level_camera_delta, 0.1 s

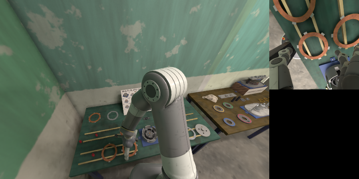R -39 807 294, 1 100 2, 21 -2 98, 145, tips 0 -86 176, 30 125 157, 0 83 178, -30 123 158. Base. Camera 865, 0 63 78, 100 0 0

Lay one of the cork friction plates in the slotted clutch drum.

R500508500500500500499t500500500i500500500m500500500r500502498 B500500500
